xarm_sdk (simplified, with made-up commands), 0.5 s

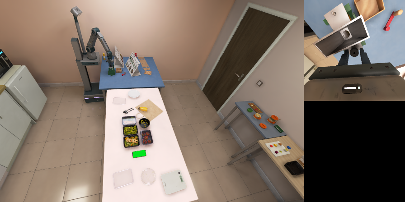R 368 -299 188, 0 0 -100, 91 -41 0, 34. Base. Camera 398 -2323 1430, 27 64 -72, 96 -25 13
arm.set_servo_cartesian([367.8, -298.9, 188.1, 180.0, -0.2, 65.5])
arm.set_gripper_position(265)
base.move(0.0, 0.0, 0.0)

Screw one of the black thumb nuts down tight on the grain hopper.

arm.set_servo_cartesian([367.8, -299.2, 188.0, 180.0, -0.2, 58.8])
arm.set_gripper_position(136)
base.move(-0.1, 0.0, 0.0)
